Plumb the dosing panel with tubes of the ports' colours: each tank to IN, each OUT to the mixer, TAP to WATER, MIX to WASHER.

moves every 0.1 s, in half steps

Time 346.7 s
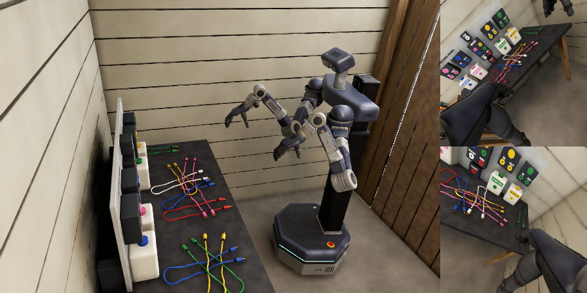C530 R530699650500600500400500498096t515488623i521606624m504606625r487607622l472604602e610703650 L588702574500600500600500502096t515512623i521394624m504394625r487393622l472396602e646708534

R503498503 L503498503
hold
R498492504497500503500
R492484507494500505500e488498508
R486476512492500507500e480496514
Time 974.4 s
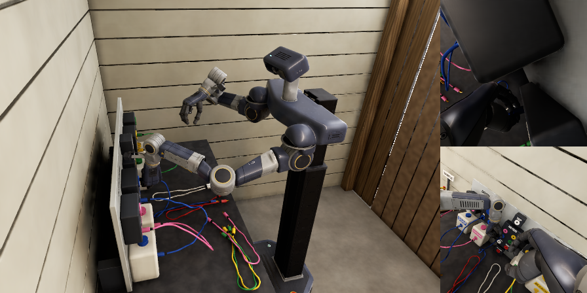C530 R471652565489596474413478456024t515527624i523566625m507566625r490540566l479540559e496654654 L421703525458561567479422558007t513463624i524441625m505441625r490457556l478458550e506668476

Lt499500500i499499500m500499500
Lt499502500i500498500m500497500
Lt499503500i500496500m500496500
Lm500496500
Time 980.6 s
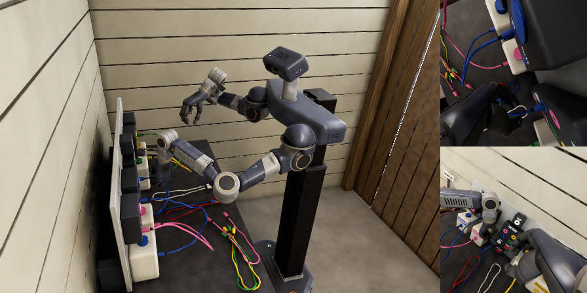C530 R471652565489596474413478456024t515527624i523566625m507566625r490540566l479540559e496654654 L433700524454564561474424560020t515471624i524436625m507435625r490460566l479461559e510670468

hold
hold
hold
L511496501500502500500
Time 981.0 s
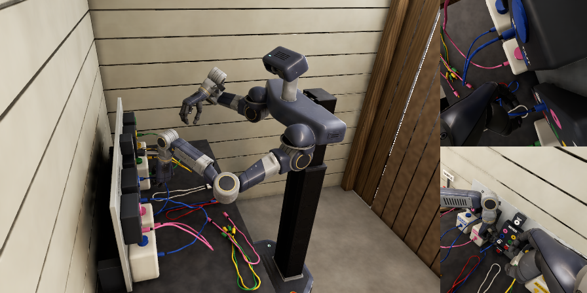C530 R471652565489596474413478456024t515527624i523566625m507566625r490540566l479540559e496654654 L433700524454564561474424560020t515471624i524436625m507435625r490460566l479461559e510670468

L521494503497506500500
L529492507496512498500
L538492510496520498500t500499500
L540492513493528498500t500493498i499503499m500503499r500500499l500499499
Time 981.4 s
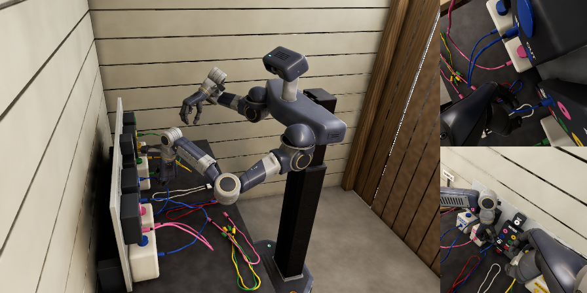C530 R471652565489596474413478456024t515527624i523566625m507566625r490540566l479540559e496654654 L439699526461566564479426564020t515471624i524436625m507435625r490460566l479461559e510670467

L536494511492532497500t500497500i500501500m500501500l500499500e500488494
L533494511492534499500t500501501i500500501m500500501r500501500l500500501e499488496
L532496510492536499500t500504501i501498501m500498501r500500501e499488496
L531500508490536498500i500499500e499492498
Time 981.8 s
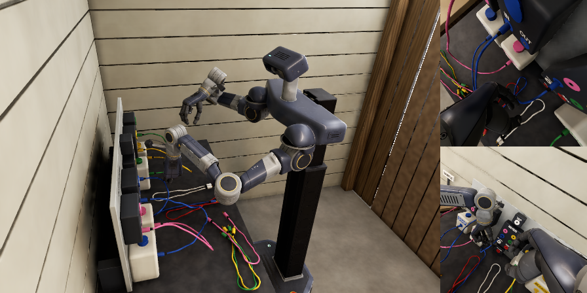C530 R471652565489596474413478456024t515527624i523566625m507566625r490540566l479540559e496654654 L446698528476570567493430571018t515469624i524436626m507436625r490460566l478461559e511668465

L529500509490536501500e498496501
L528502511490536501500e498494501
L525504510490534501500
L523504509491534502500
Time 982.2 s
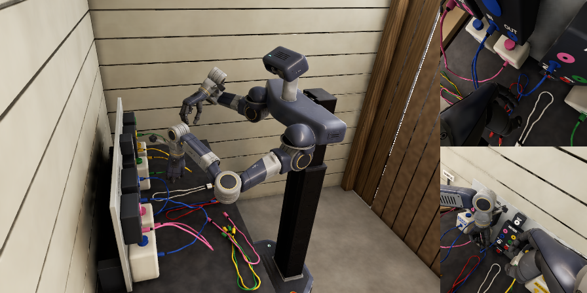C530 R471652565489596474413478456024t515527624i523566625m507566625r490540566l479540559e496654654 L453699531496576565516437576020t515471624i524436625m507435625r490460566l478461560e510667465

L523506509491536502500t500501500i500499500
L523508509490536503500
L523508509491536505500
L522510507493536504500
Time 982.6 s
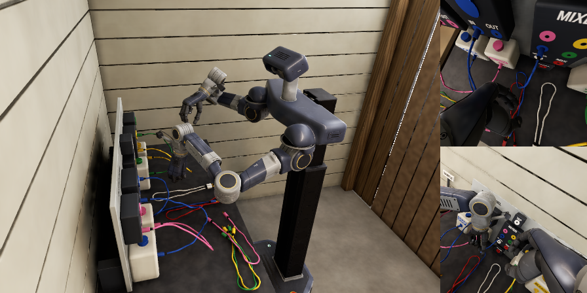C530 R471652565489596474413478456024t515527624i523566625m507566625r490540566l479540559e496654654 L458701533510580559535442573021t515471624i524435625m507435625r490460566l478461560e510667465

L522512507493534504500e502496496
L521512509492534507500
L521512509492536507500
L522514507492536507500
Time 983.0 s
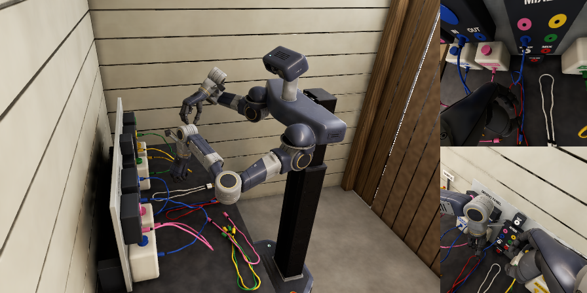C530 R471652565489596474413478456024t515527624i523566625m507566625r490540566l479540559e496654654 L463704534523585548559449563021t515471624i524435625m507435625r490460566l478461560e511667464

L522514507494536508500
L522514507494536508500
L522514507494534508500m500499500e505500490
L522516507497534508500e505500490
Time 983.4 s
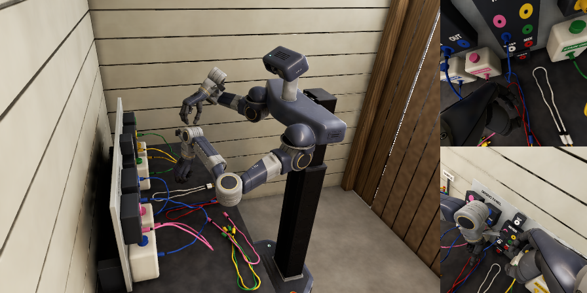C530 R471652565489596474413478456024t515527624i523566625m507566625r490540566l479540559e496654654 L467707536529588538575454549021t515471624i524435625m507435625r490460566l478461560e512668463

L522516507497536508500
L522516507497536508500
L524516506497534508500t500501500
L524518506498534510500
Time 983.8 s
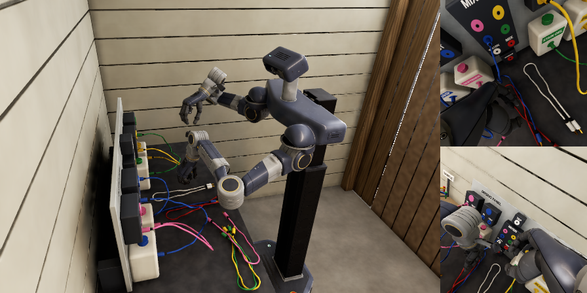C530 R471652565489596474413478456024t515527624i523566625m507566625r490540566l479540559e496654654 L472712537532591526589461525022t515472624i524435625m507434625r490460566l478461560e513669461

L524518506498536510500
L524518506498536510500
L524518506501536510500e514508485
L525520508501536510500e514508485
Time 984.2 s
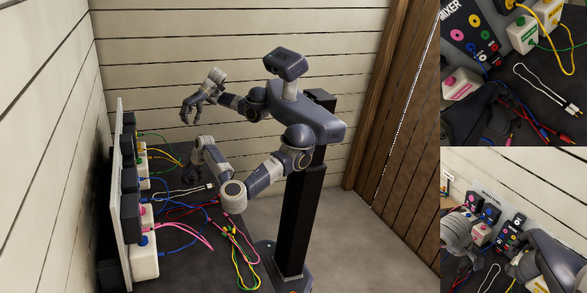C530 R471652565489596474413478456024t515527624i523566625m507566625r490540566l479540559e496654654 L477716538531594516595469500023t515472624i524435625m507434625r490460566l478461560e516672458

L525518508501534510500i500499500e515512484
L526518506502534509500e517516486
L525518505503534510500e520516483
L526520506503536510500e520514483
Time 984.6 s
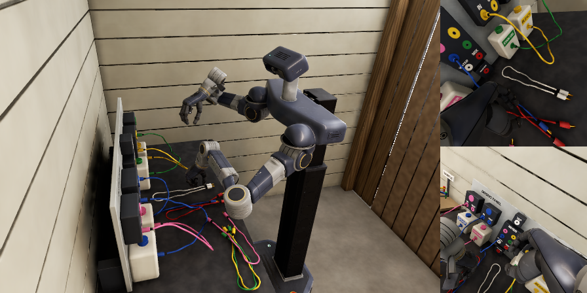C530 R471652565489596474413478456024t515527624i523566625m507566625r490540566l479540559e496654654 L481720540528595510594475477023t515472624i524434625m507434625r490460566l478461560e520675454

L526520506502536509500
L526518506505536509500
L526518506505534509500
L526518506505534509500
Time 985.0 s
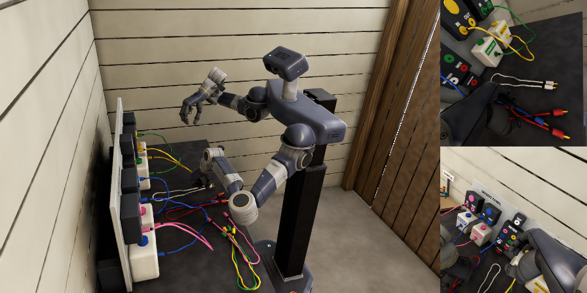C530 R471652565489596474413478456024t515527624i523566625m507566625r490540566l479540559e496654654 L486725541523597505586482451023t515472624i524434625m507434625r490460566l478461560e524678451

L525518508507536508500
L526518509507536508500
L528518508507536508500e515508490
L526516506508536506500
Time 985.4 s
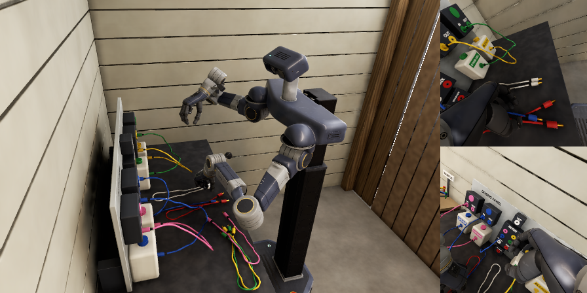C530 R471652565489596474413478456024t515527624i523566625m507566625r490540566l479540559e496654654 L492729543518598504568491427023t515472624i524434625m507434625r490460566l478461560e528681448

L524516506507534505500
L523516509507534505500
L525516510510536505500
L525516510510536505500
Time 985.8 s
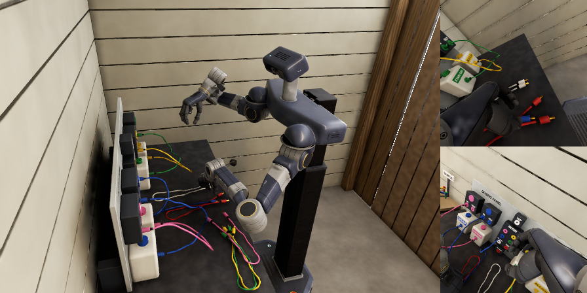C530 R471652565489596474413478456024t515527624i523566625m507566625r490540566l479540559e496654654 L497733545515599505546498411023t515472624i524434625m507434625r490460566l478461560e531684447

L523516509508534503500
L525516510507528502500e502510506
L525516513505522503500e500508506
L520514512
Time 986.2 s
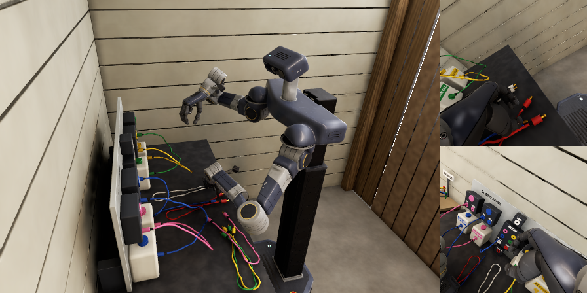C530 R471652565489596474413478456024t515527624i523566625m507566625r490540566l479540559e496654654 L502737548514599507526504403023t515472624i524434625m507434625r490460566l478461560e532686448

L515510508501504502500
hold
hold
hold
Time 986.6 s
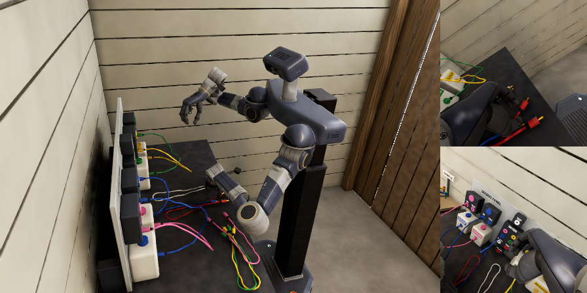C530 R471652565489596474413478456024t515527624i523566625m507566625r490540566l479540559e496654654 L504738549514599508524504403023t515472624i524434625m507434625r490460566l478461560e532688449

L503502500t500498500i500501500m500502500
L506504500t501492498i500503499m500504498r500500498l501500498
L510508502t500496500i500504500m500504500r500500499l501500500
L511510504t500496499i500502499m500502499l500500499
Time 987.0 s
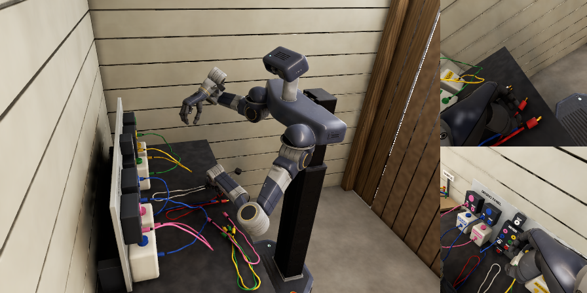C530 R471652565489596474413478456024t515527624i523566625m507566625r490540566l479540559e496654654 L504739549514599508524504403015t516467623i524436625m507438624r490460565l479461559e533688449

L511512504t499502501i500501501m500501501r500500501l500500501
L511512504t500499501i500503501m500504501
L511512504t500499501i500503501m500504501
L508512503t500497501i500506500m500505500
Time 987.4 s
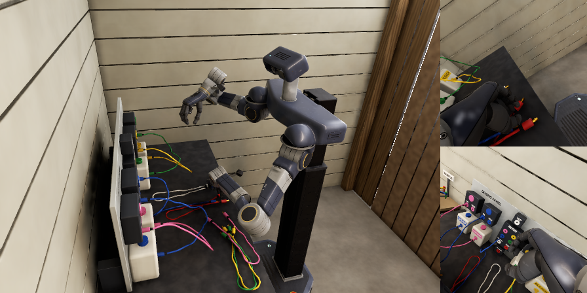C530 R471652565489596474413478456024t515527624i523566625m507566625r490540566l479540559e496654654 L506742550514599508524504403012t515467624i524439626m507441626r490460566l479461560e534690449

L508512503t500495500i500507499m500506499
L511512504t500495500i500506500m500506500
L510514502t500494500i500506500m500505500
L506516500t500495500i500505500m500504500
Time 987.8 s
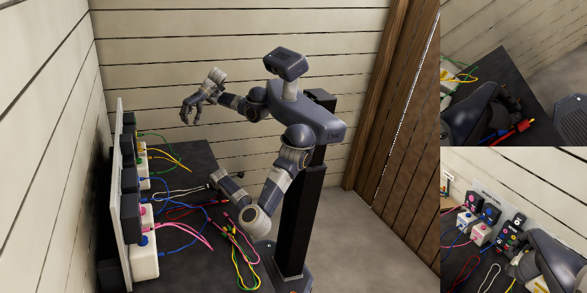C530 R471652565489596474413478456024t515527624i523566625m507566625r490540566l479540559e496654654 L508746551514599508524504403000t515461625i524447626m507448626r490460566l479461560e535692450

L503516500t500495500
L502516499t500494498i499504499m499504499r500500499l500500499
L502514499t501487495i498507497m499506497r500500497l500500498
L503508500t501489496i498506498l501500497
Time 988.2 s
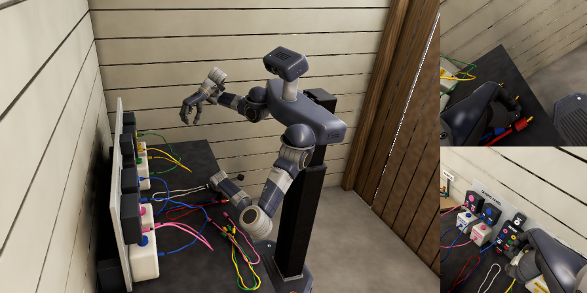C530 R471652565489596474413478456024t515527624i523566625m507566625r490540566l479540559e496654654 L508749551514599508524505403000t515458624i523450625m506451625r490460564l479461558e536693450

L502506499t500496498i500502499m500501499r500500497l501499497
Lt500497499r500500498
L502504499499500498500t500505500i501493501m501491501r500500499l501500500
Lt500521501i502478502m501475502r500500502l500500502
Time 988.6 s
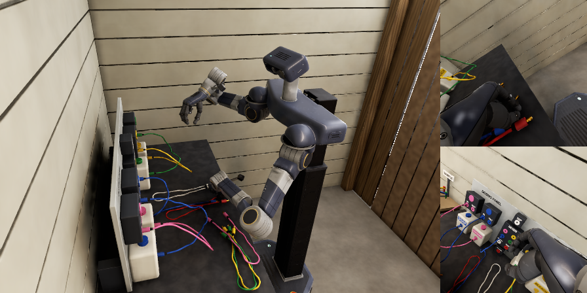C530 R471652564489596474413478456024t515527624i523566625m507566625r490540566l479540559e496654654 L508749551514599508524505403000t515460624i524447626m506449624r490460562l479461556e536693450

Lt500531501i501468501m501467502r500499503l500501502
Lt500528500i499474499m501471501r500500502
Li498484498m499474499r500500502l500500502
Lm499486499
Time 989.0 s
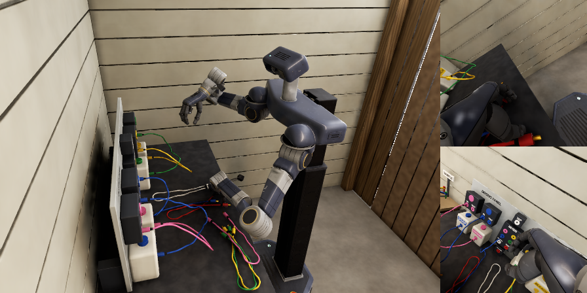C530 R471652565489596474413478456024t515527624i523566625m507566625r490540566l479540559e496654654 L508749551514599508524504403060t515490625i524417625m507413625r490460565l479461559e536694450

Lt500503499m499496500
Li500499500m500503500
hold
Lm500503500
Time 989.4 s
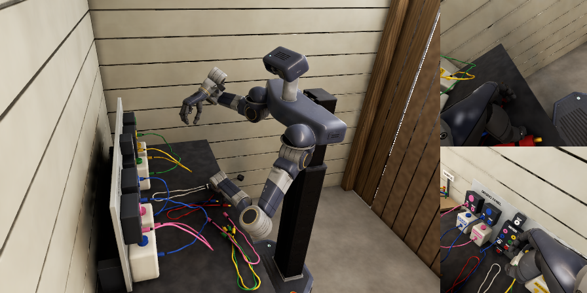C530 R471652565489596474413478456024t515527624i523566625m507566625r490540566l479540559e496654654 L508749551514599508524504403062t515491624i524415625m506413625r490460566l479461560e536693450

L502492499
L502484499t500498500i500502500m500503500
L499478498t500494500i500503500m500502500e490484498
L492476497500502500500t500496500i500503500m500503500
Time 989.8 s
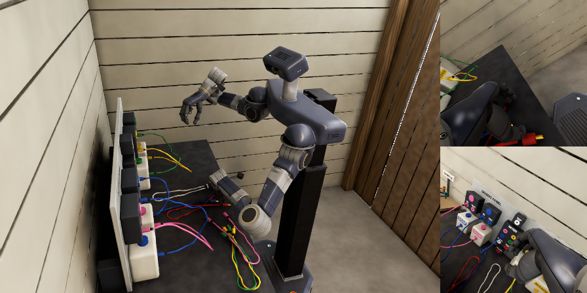C530 R471652565489596474413478456024t515527624i523566625m507566625r490540566l479540559e496654654 L507746551514599508524504403057t515488624i524417625m506416625r490460566l479461560e535692450

L482480494t500496500
L475486490500504503500t500491500i500505500m500505500r500500498l500500498
L473490487t500496500i500505500r499500500l500501500
L471490488498504501500t500496500i500505500m500505500r500500501
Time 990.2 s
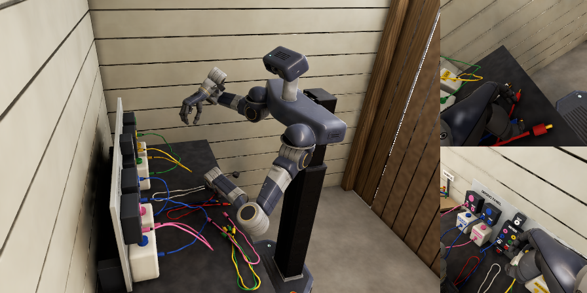C530 R471652565489596474413478456024t515527624i523566625m507566625r490540566l479540559e496654654 L501743548513599507521504402046t516482624i524422625m506421625r490460565l479461559e533689450

L472490489498504501500i500504500m500504500r500500501l500500501
L472492489500504503500i500501500m500501500
L471492488t500492499i500504499m500503499r500500498l500499499
L471490488498504501500t500497500i500505500m500504500r499500500l501500500
